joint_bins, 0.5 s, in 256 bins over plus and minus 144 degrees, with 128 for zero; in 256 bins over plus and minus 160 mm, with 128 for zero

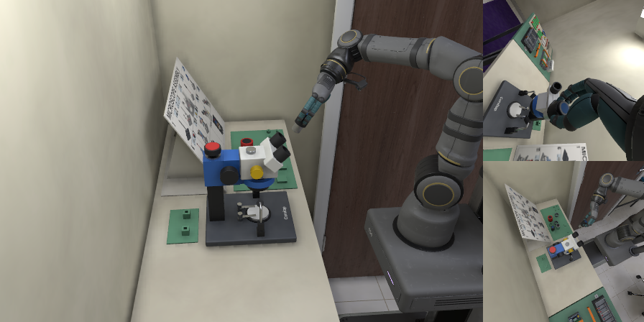R joints 25 -12 -27 109 52 85 -128, 356 -148 1091, 50 1 -87, 42 87 25, 25, tips 13 21 104, 20 58 105, 6 59 105. Torso joints 463. Base. Camera 559 763 1597, -4 -82 -57, -100 6 -2

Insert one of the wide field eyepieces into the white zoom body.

121 122 134 133 126 123 113 31 128 128 128 128 128 128 128 128 128 128 128 128 128
